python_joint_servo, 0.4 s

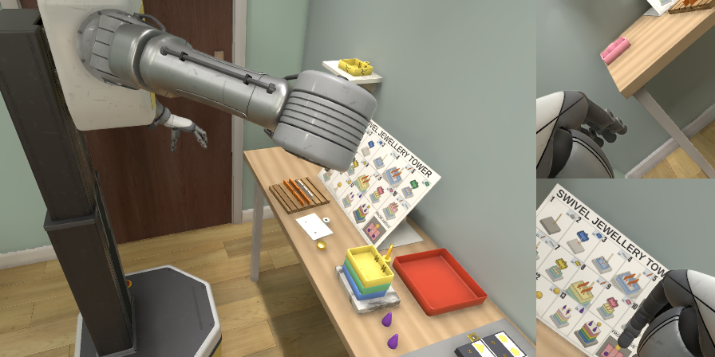R joints 67 75 -96 136 20 -64 100, 551 -236 1055, 7 1 -100, 100 3 7, 8, tips 16 33 134, 17 67 135, 7 46 80, -11 44 71. L joints -50 11 -12 134 0 -40 0, 246 310 833, 13 5 -99, -99 5 -13, 104, tips 9 10 133, 25 -112 135, 7 -113 135, -11 -113 131. Torso joints 859. Base. Camera 101 -895 1550, 31 75 -58, 94 -33 6
right.servo_j([1.173, 1.300, -1.679, 2.378, 0.342, -1.118, 1.751])
right.gripper.move(0.008)
right.move_thumb(0.016, 0.033, 0.134)
right.move_index(0.017, 0.067, 0.135)
right.move_middle(0.007, 0.046, 0.080)
right.move_ring(-0.011, 0.044, 0.071)
left.servo_j([-0.870, 0.184, -0.208, 2.335, 0.007, -0.694, 0.005])
left.gripper.move(0.104)
left.move_thumb(0.009, 0.010, 0.133)
left.move_index(0.025, -0.112, 0.135)
left.move_middle(0.007, -0.113, 0.135)
left.move_ring(-0.011, -0.113, 0.131)
torso.move(0.859)
base.move(0.000, 0.000, 0.000)

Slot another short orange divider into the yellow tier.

right.servo_j([1.127, 1.025, -1.728, 2.296, 0.210, -1.271, 1.854])
right.gripper.move(0.005)
right.move_thumb(0.017, 0.035, 0.134)
right.move_index(0.017, 0.065, 0.135)
right.move_middle(0.007, 0.047, 0.080)
right.move_ring(-0.011, 0.044, 0.072)
left.servo_j([-0.871, 0.184, -0.209, 2.335, 0.008, -0.691, 0.004])
